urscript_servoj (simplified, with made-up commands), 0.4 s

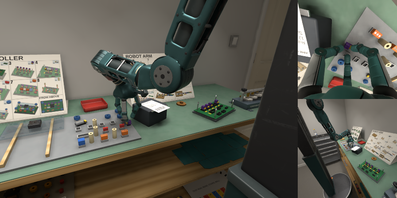R joints -27 12 85 -42 -113 -74, 414 87 50, 2 -6 -100, 0 100 -6, 23, tips 0 -20 152, 17 10 152, -17 10 152. Torso joints 818. Base. Camera -167 290 365, 83 -43 -36, -45 -89 3
servoj([-0.4795, 0.2137, 1.4874, -0.7369, -1.9755, -1.2937])
rq_move(215)
set_thumb([0.000, -0.020, 0.152])
set_index([0.017, 0.010, 0.152])
set_middle([-0.017, 0.010, 0.152])
set_torso([0.818])
set_base([0.000, 0.000, 0.0000])

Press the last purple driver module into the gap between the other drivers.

servoj([-0.4766, 0.2135, 1.4223, -0.7248, -1.9393, -1.2625])
rq_move(216)
set_thumb([0.000, -0.019, 0.152])
set_middle([-0.016, 0.009, 0.152])
set_base([0.000, 0.000, -0.0001])
